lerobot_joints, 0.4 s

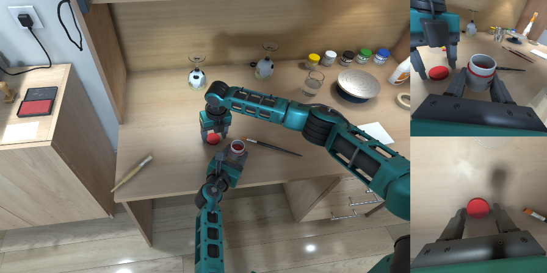R joints 67 35 -66 51 69 -86 -131, 582 -335 27, 0 0 -100, -59 -81 0, 62. L joints 45 -18 -60 44 -78 29 -76, 472 -307 59, 15 -95 -26, -99 -16 0, 50. Torso joints 142. Camera 294 125 771, 34 -48 -81, -80 -60 2
{"right_j1.pos": 66.7, "right_j2.pos": 34.7, "right_j3.pos": -66.0, "right_j4.pos": 51.2, "right_j5.pos": 69.0, "right_j6.pos": -85.8, "right_j7.pos": -130.7, "right_grip.pos": 66, "left_j1.pos": 44.8, "left_j2.pos": -17.7, "left_j3.pos": -60.3, "left_j4.pos": 43.8, "left_j5.pos": -78.4, "left_j6.pos": 28.8, "left_j7.pos": -76.5, "left_grip.pos": 53, "t1.pos": 141.7}

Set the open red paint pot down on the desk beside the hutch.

{"right_j1.pos": 69.3, "right_j2.pos": 46.3, "right_j3.pos": -65.0, "right_j4.pos": 76.5, "right_j5.pos": 71.4, "right_j6.pos": -93.6, "right_j7.pos": -136.6, "right_grip.pos": 66, "left_j1.pos": 44.8, "left_j2.pos": -17.7, "left_j3.pos": -60.3, "left_j4.pos": 43.7, "left_j5.pos": -78.4, "left_j6.pos": 28.8, "left_j7.pos": -76.6, "left_grip.pos": 43, "t1.pos": 142.0}
